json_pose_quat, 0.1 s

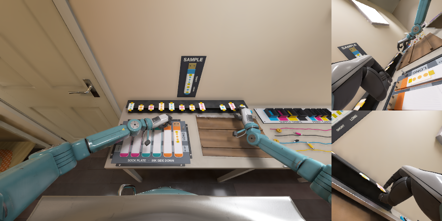R 572 -458 65, 77 -1 -64, 64 -13 76, 9, tips 15 30 124, 15 64 125, 6 44 74. L 477 -25 66, 29 -51 -81, -41 70 -59, 0, tips 21 -44 80, 18 -47 124, 6 -43 74. Base. Head 0 50. Camera 111 0 626, 64 0 -77, 0 -100 0
{"right": {"position": [0.572, -0.458, 0.065], "rotation": [0.283, 0.681, 0.597, 0.315], "gripper": 0.009, "thumb": [0.015, 0.030, 0.124], "index": [0.015, 0.064, 0.125], "middle": [0.006, 0.044, 0.074]}, "left": {"position": [0.477, -0.025, 0.066], "rotation": [0.079, -0.247, 0.918, -0.299], "gripper": 0.000, "thumb": [0.021, -0.044, 0.080], "index": [0.018, -0.047, 0.124], "middle": [0.006, -0.043, 0.074]}, "base": [0.000, 0.000, 0.000], "head": [0.001, 0.872]}

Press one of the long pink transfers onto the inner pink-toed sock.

{"right": {"position": [0.586, -0.458, 0.065], "rotation": [0.283, 0.681, 0.598, 0.314], "gripper": 0.006, "thumb": [0.015, 0.033, 0.124], "index": [0.015, 0.061, 0.125]}, "left": {"thumb": [0.022, -0.044, 0.081], "index": [0.018, -0.048, 0.125]}, "head": [0.000, 0.871]}
